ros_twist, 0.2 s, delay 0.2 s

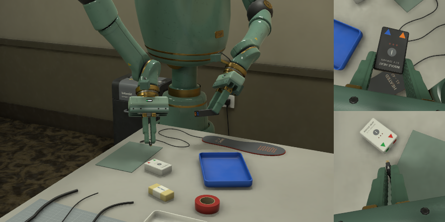R 210 -493 57, 40 -45 -80, -70 -71 5, 7. L 291 -282 104, -14 -66 -74, -76 55 -35, 41. Camera 958 -1458 541, -55 77 -31, 81 58 0

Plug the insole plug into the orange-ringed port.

right_twist: {linear: {x: 0.006, y: 0.049, z: 0.020}, angular: {x: -0.14, y: 0.02, z: 0.66}}
right_gripper: {position: 0.000}
left_twist: {linear: {x: 0.000, y: 0.000, z: 0.000}, angular: {x: 0.00, y: 0.00, z: 0.00}}
left_gripper: {position: 0.031}
